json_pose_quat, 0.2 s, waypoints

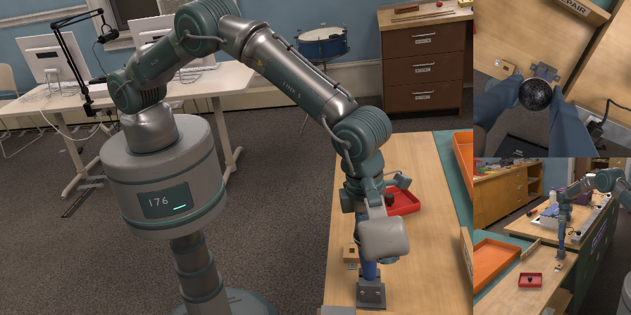R 600 420 160, -1 1 -100, 98 -22 -1, 50. Camera 1228 185 751, -88 3 -47, 14 97 -19
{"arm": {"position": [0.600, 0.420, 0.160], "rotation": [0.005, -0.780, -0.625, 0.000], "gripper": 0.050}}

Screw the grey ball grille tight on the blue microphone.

{"arm": {"position": [0.594, 0.410, 0.159], "rotation": [0.001, -0.897, -0.443, 0.000], "gripper": 0.041}}
